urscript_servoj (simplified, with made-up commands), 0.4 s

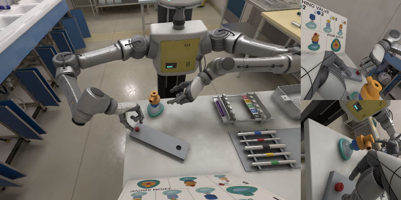R joints 64 82 -62 99 -43 73 66, 533 -260 912, 33 27 -91, -63 78 0, 21, tips 14 25 134, 16 76 135, 7 47 80, -11 43 72. L joints 85 56 -65 131 -124 39 -61, 433 -91 976, -23 -81 -54, -96 28 0, 40, tips 12 -12 134, 16 -89 135, 7 -47 80, -11 -43 71. Torso joints 546. Camera 924 -185 1490, -68 0 -73, 5 100 -6
right: servoj([1.1125, 1.4269, -1.0735, 1.7229, -0.7569, 1.2752, 1.1507])
right: rq_move(204)
right: set_thumb([0.014, 0.025, 0.134])
right: set_index([0.016, 0.076, 0.135])
right: set_middle([0.007, 0.047, 0.080])
right: set_ring([-0.011, 0.043, 0.072])
left: servoj([1.4878, 0.9729, -1.1418, 2.2828, -2.1601, 0.6763, -1.0560])
left: rq_move(156)
left: set_thumb([0.012, -0.012, 0.134])
left: set_index([0.016, -0.089, 0.135])
left: set_middle([0.007, -0.047, 0.080])
left: set_ring([-0.011, -0.043, 0.071])
set_torso([0.546])

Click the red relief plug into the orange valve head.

right: servoj([1.0696, 1.4182, -1.0820, 1.7336, -0.7787, 1.2397, 1.1147])
right: rq_move(221)
right: set_thumb([0.015, 0.030, 0.134])
right: set_index([0.016, 0.072, 0.135])
right: set_middle([0.007, 0.047, 0.081])
right: set_ring([-0.010, 0.043, 0.071])
left: rq_move(155)
